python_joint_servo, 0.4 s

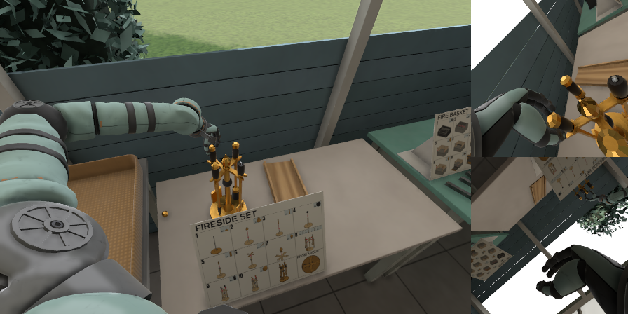R joints -15 65 4 109 -23 13 -12, 460 -438 438, 97 -26 -2, 26 96 -5, 16, tips 13 25 105, 20 54 105, 6 53 105. L joints 44 80 -58 99 70 -56 67, 495 410 334, -2 0 -100, -99 -15 2, 34, tips 13 -16 104, 21 -63 105, 6 -62 105. Torso joints 410. Base. Head 32 44. Camera 64 44 830, 61 38 -69, 53 -85 0
right.servo_j([-0.268, 1.136, 0.062, 1.900, -0.393, 0.219, -0.216])
right.gripper.move(0.016)
right.move_thumb(0.013, 0.025, 0.105)
right.move_index(0.020, 0.054, 0.105)
right.move_middle(0.006, 0.053, 0.105)
left.servo_j([0.768, 1.399, -1.017, 1.729, 1.225, -0.969, 1.168])
left.gripper.move(0.034)
left.move_thumb(0.013, -0.016, 0.104)
left.move_index(0.021, -0.063, 0.105)
left.move_middle(0.006, -0.062, 0.105)
torso.move(0.410)
base.move(0.000, 0.000, 0.000)
head.move(0.559, 0.760)

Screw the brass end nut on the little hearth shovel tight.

right.servo_j([-0.269, 1.136, 0.063, 1.902, -0.393, 0.219, -0.216])
right.move_middle(0.006, 0.054, 0.105)
left.servo_j([0.826, 1.287, -1.025, 1.751, 1.183, -1.490, 1.942])
left.move_middle(0.006, -0.063, 0.105)
head.move(0.557, 0.760)
